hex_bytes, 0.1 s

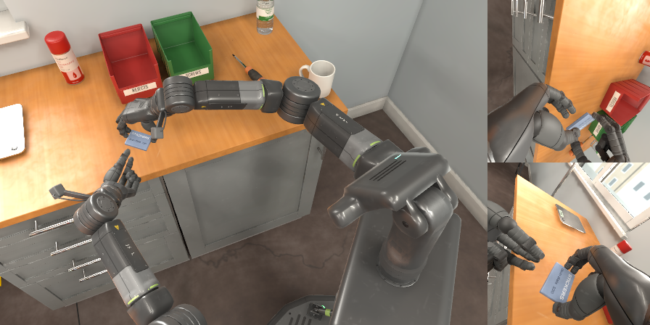R -305 794 677, -18 98 10, -96 -20 20, 58, tips 15 8 125, 24 82 125, 6 81 125, -10 41 58, -21 41 52. L -327 797 602, 25 -9 96, 26 -95 -16, 24, tips 15 -28 125, 24 -66 126, 6 -66 126, -10 -40 66, -21 -39 60. Camera 902, -2 81 59, 100 3 0

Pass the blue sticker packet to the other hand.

7DC8067C578F7DA8158B4800800800800800800800800800800800800800800800801826840800800800C0B800800800800800800800800800800800800800800800
